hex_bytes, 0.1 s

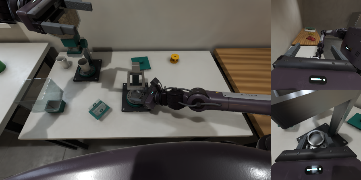R 5 524 309, -74 53 41, 48 0 87, 57. L -145 162 332, 99 7 -11, -11 0 -99, 110. Base. Camera 588, 0 84 54, 100 0 0

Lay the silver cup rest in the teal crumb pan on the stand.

7C58038227F87FA80F81C800800800800800800000800800800
